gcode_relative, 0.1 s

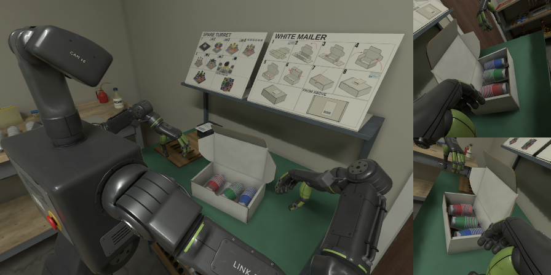R 379 -396 1046, -18 31 -93, 59 80 16, 43, tips 15 18 124, 21 76 125, 4 76 125, -12 76 122, -28 78 109. L 379 51 1040, -3 -18 -98, -40 90 -16, 60, tips 15 -9 124, 21 -84 125, 4 -85 125, -13 -84 121, -27 -87 109. Base. Camera -118 -460 1501, 72 51 -48, 57 -82 -1

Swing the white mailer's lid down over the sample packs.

T1 G91 G1 X0.0 Y0.0 Z0.0 A0.0 B0.0 C0.0 S43.2
T2 G91 G1 X0.9 Y1.8 Z1.6 A-1.7 B2.8 C2.3 S60.3
